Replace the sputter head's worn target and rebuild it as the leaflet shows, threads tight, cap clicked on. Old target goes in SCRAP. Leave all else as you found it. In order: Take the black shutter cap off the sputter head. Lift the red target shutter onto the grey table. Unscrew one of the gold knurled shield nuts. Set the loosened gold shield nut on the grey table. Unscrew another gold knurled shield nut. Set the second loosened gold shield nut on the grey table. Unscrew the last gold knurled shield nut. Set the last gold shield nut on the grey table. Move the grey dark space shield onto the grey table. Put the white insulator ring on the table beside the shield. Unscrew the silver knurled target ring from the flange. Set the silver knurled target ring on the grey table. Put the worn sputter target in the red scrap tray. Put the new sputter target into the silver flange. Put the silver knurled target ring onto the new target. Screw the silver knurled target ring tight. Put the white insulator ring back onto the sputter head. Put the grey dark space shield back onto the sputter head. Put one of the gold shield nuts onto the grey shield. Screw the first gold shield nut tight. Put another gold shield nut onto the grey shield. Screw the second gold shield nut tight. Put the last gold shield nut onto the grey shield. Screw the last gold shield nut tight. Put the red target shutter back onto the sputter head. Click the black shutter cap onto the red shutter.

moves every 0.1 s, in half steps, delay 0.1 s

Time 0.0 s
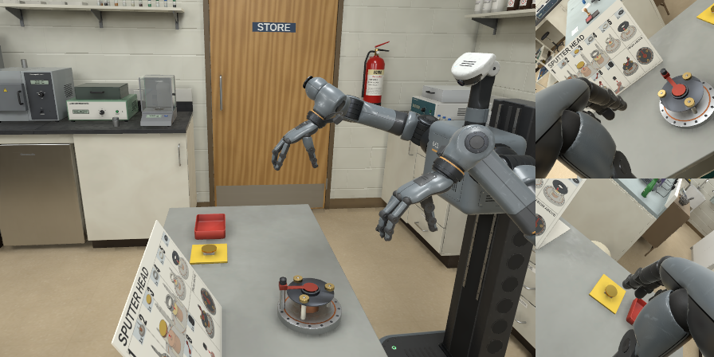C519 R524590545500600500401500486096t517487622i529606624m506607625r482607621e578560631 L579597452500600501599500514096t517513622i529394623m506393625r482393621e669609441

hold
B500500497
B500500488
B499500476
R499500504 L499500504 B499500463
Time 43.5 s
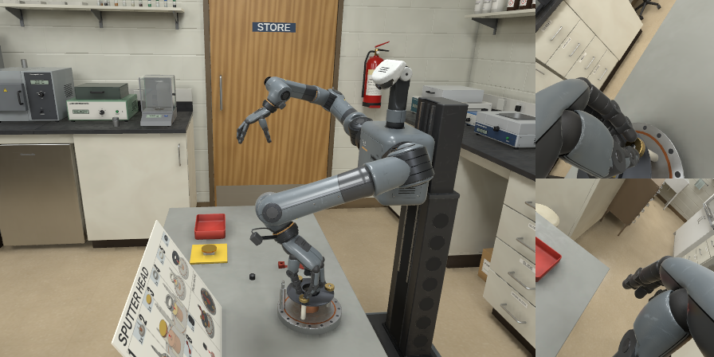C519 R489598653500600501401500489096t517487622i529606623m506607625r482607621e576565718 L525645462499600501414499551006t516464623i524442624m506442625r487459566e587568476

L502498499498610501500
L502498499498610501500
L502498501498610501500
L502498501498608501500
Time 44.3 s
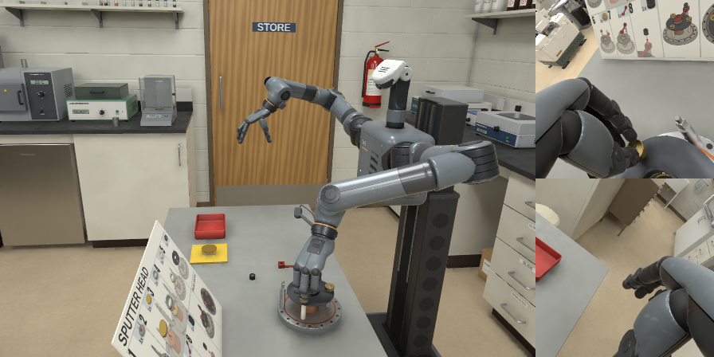C519 R489598653500600501401500489096t517487622i529606623m506607625r482607621e576565718 L525645462501600500556500583006t516464623i524442624m506442625r487459566e624566475

L501508496499532504500
L501512498501504502500
L501514498502492501500
L500512500502474499500
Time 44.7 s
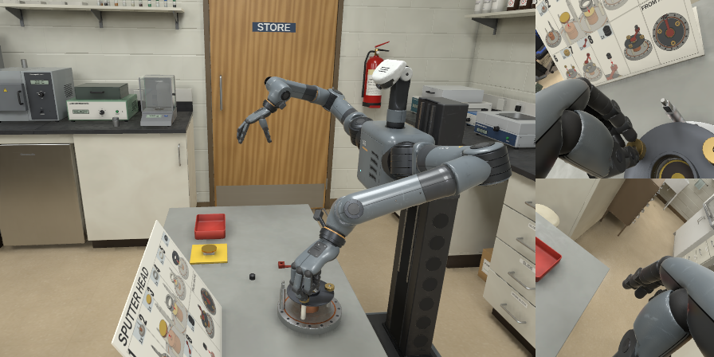C519 R489598653500600501401500489096t517487622i529606623m506607625r482607621e576565718 L525646462499600499579501561006t516464623i524442624m506442625r487459566e630566476

L502510501502450499500
L501512502502426499500
L499512502505406497500m500499501
L499512502505394497500
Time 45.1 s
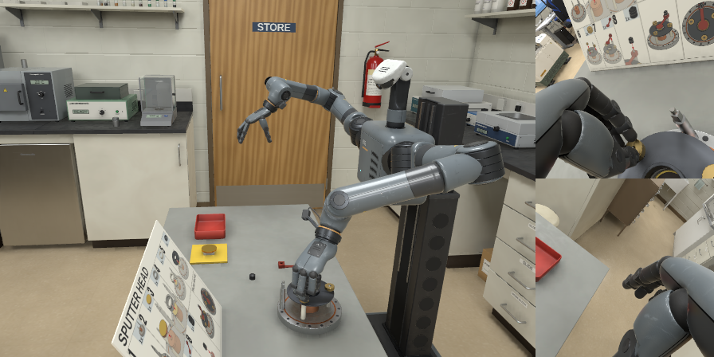C519 R489597653500600501401500489096t517487622i529606623m506607625r482607621e576565718 L525646461499600499555501584005t516464623i524442624m506443624r487459566e623565475

L499514504503390497500m500499502
L497514503503388497500e390502501
L497514505502388499500t501500500e396502509
L497514505502390499500m500498503
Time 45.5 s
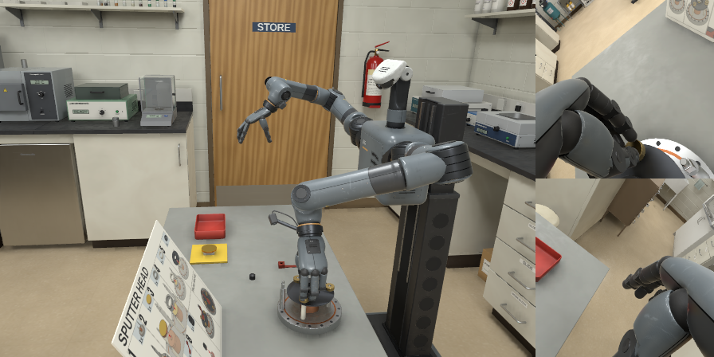C519 R489597653500600501401500489096t517487622i529606623m506607625r482607621e576565718 L525646461499600500478500598005t516464623i524442624m506443623r487459566e603565473

L495516503504390499500
L493516502504390499500
L493516502502390499500
L494516500502390499500m500497503
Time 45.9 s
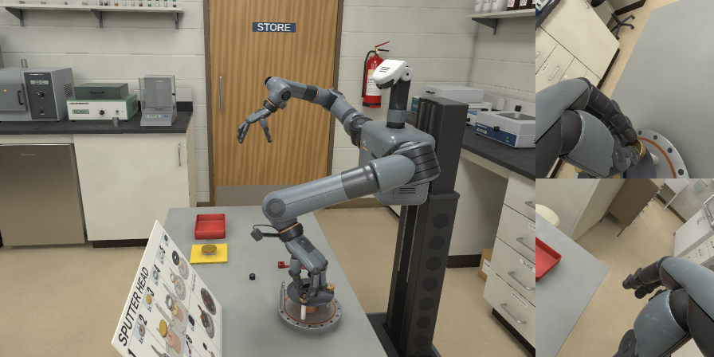C519 R489597654500600500401500489096t517487622i529606623m506607625r482607621e576565718 L525646461499600500414500551005t517464623i524442625m506443624r487459566e586568476

L497514497502392501500
L497514495502392501500m500497503
L497514495502390501500
L497512495502390501500e513516491
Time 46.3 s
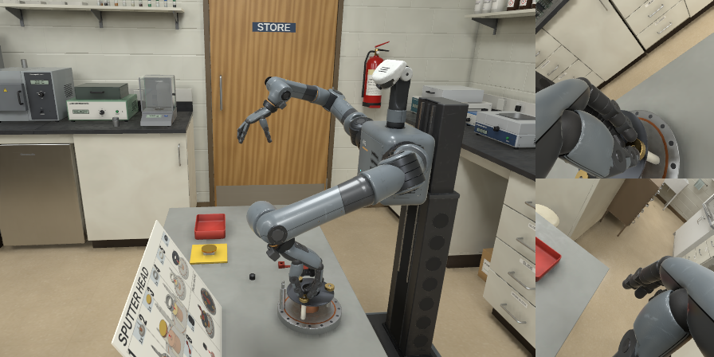C519 R489598654500600500401500489096t517487622i529606623m506607625r482607621e576565718 L525646462500600500404500473005t517464623i524442625m506443624r487459566e580574477

L498512493502390501500m500496503
L498510493502390501500
L500510494502388501500m500496503
L500510494502388499500
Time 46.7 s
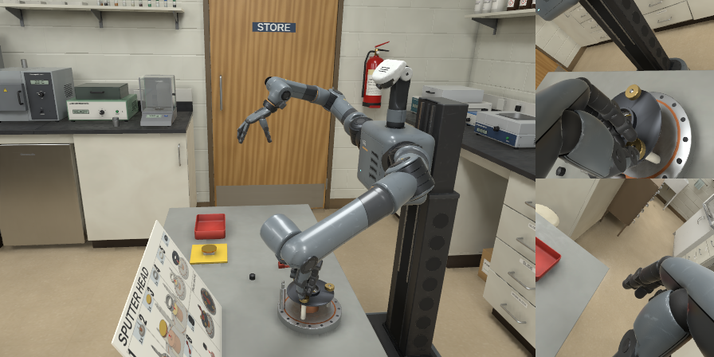C519 R489598654500600500401500489096t517487622i529606623m506607625r482607621e576565718 L525646462499600500453500412006t517464623i524442625m506443624r487459566e587576474

L502510494502390499500
L501510496502390499500m500497503
L501510496502390499500i500501500
L501510496502390499500
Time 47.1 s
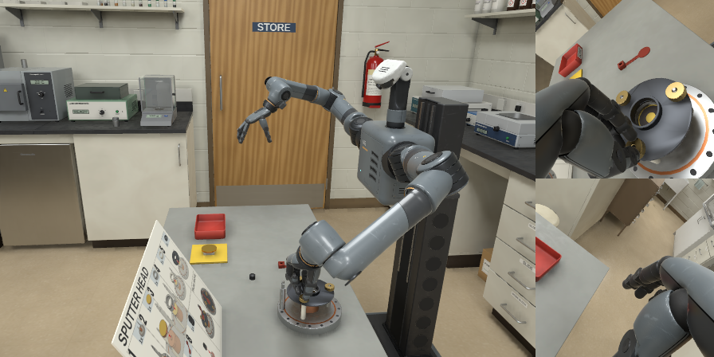C519 R489598654500600500401500489096t517487622i529606623m506607625r482607621e576565718 L525647462499600500532500405006t517464623i525442625m506442625r487459566e605571472

L502512499502388499500
L502512499502394499500m500496502
L502512499504406499500e553480518
L501512498504418499500e529476516
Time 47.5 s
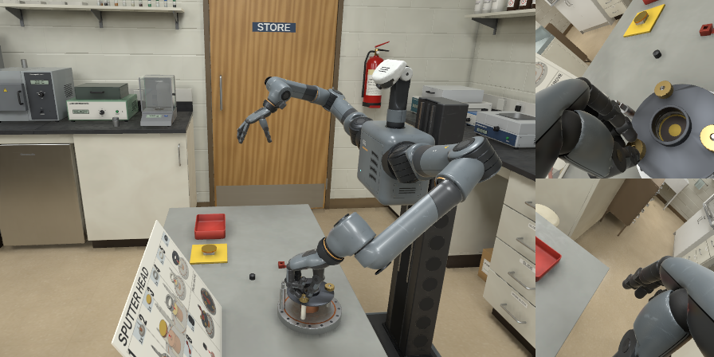C519 R489598654500600500401500489096t517487622i529606623m506607625r482607621e576565718 L526647462499600499594500466005t517464623i524442625m506443625r487459566e625563476

L501502498502448501500m500496502e515478512
L502492499500478500500
L501490498
L498494499502500499500m500501499
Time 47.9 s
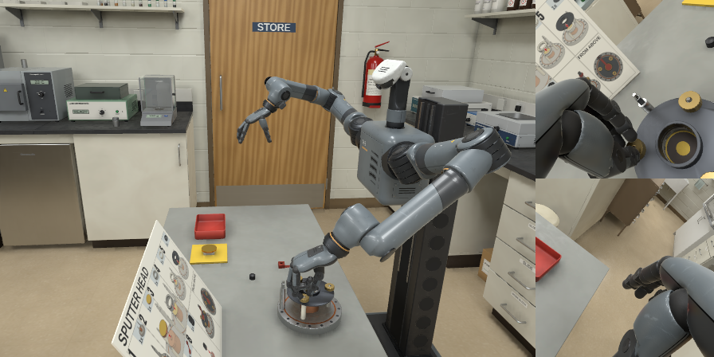C519 R489598653500600501401500489096t517487622i529606623m506607625r482607621e576565718 L526646462499600499600501497007t517464623i524442625m506440627r487459566e628559478

Lm500503498
Lm500503498
L500500500500502500500
L500500500500520500500
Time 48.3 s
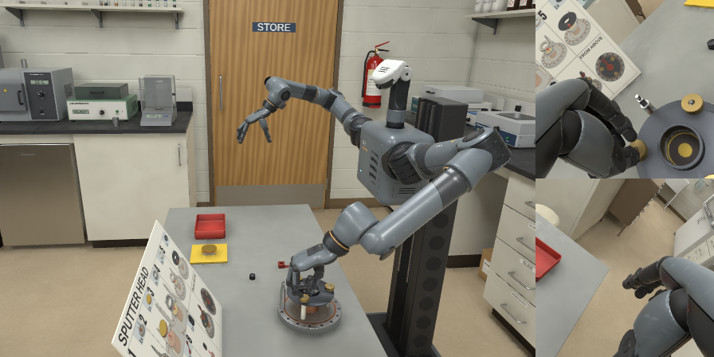C519 R489598653500600501401500489096t517487622i529606623m506607625r482607621e576565718 L526645462500600500600500497006t517464623i524442625m506441625r487459566e628559478

L502500501500544500500
L501500498500574500500
L499500496498598499500
L499500498498608501500
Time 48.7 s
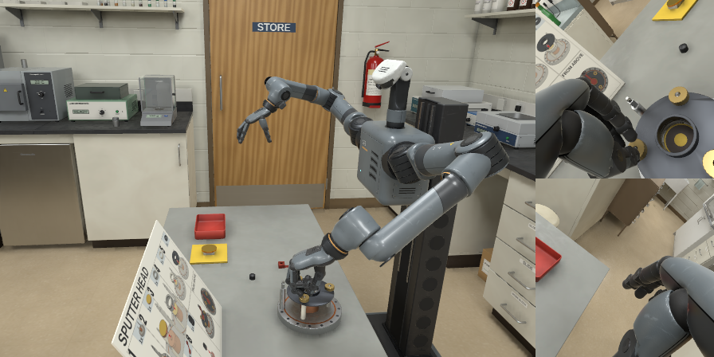C519 R489597653500600501401500489096t517487622i529606623m506607625r482607621e576565718 L526645462500600500590500456006t517464623i524442625m506442625r487459566e621564475

L499500498498610501500
L498500499498610499500
L498502499499610498500
L498502499497610497500
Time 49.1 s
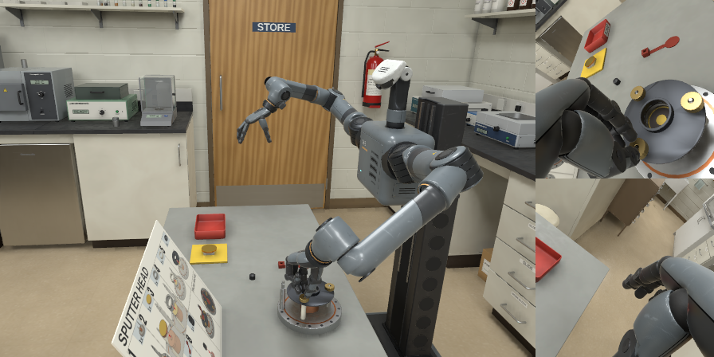C519 R489598653500600501401500489096t517487622i529606623m506607625r482607621e576565718 L526645462498600500529501404006t517464623i524442625m506442625r487459566e603573471

L500502500496612499500e408528511
L499502502496612499500
L499502502496610499500
L499504502496610499500
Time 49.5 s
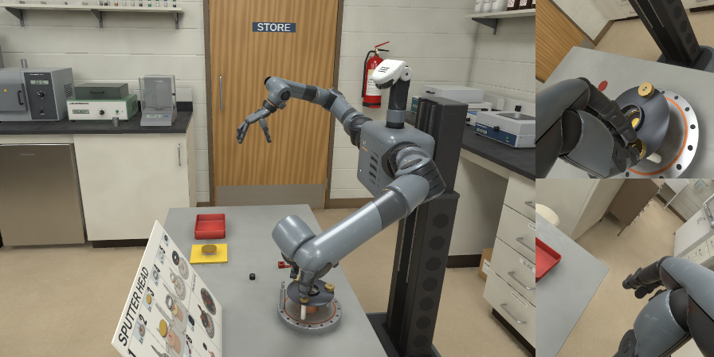C519 R489598653500600501401500489096t517487622i529606623m506607625r482607621e576565718 L525645461498600501458500409006t517464623i524442625m506442625r487459566e589577473

L499502502494610498500
L499502504494610498500e478474513
L499502502494610498500
L499502502496612501500
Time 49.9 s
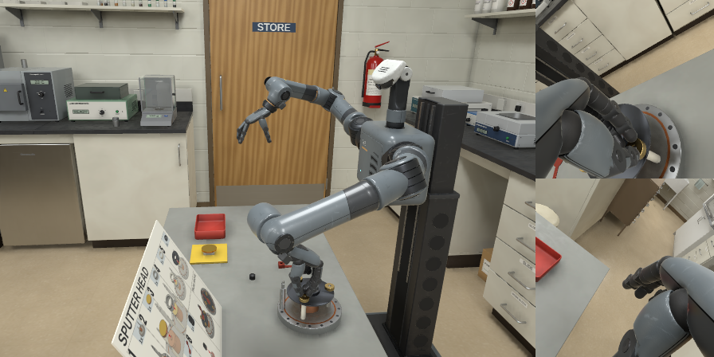C519 R489598653500600501401500489096t517487622i529606623m506607625r482607621e576565718 L525645462499600501405499469006t517464623i524442625m506442625r487459566e581575476

L500502500496612501500
L500500500496610501500
L502500501496610501500
L502498501496610501500
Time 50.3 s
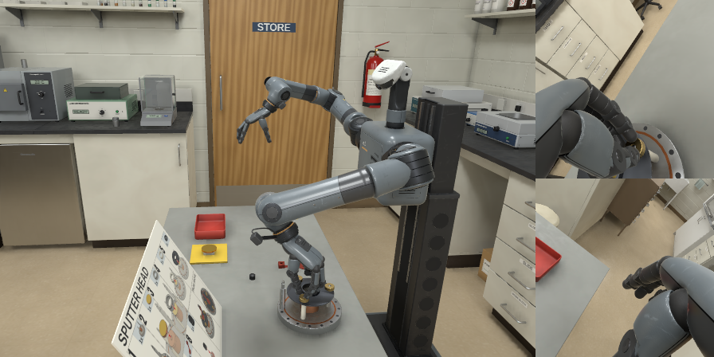C519 R489598653500600501401500489096t517487622i529606623m506607625r482607621e576565718 L525645462499600501413499550006t517464623i524442625m506442625r487459566e587569475

L500496500498610501500
L502496499498610501500
L502498499498610501500
L502498499498610501500
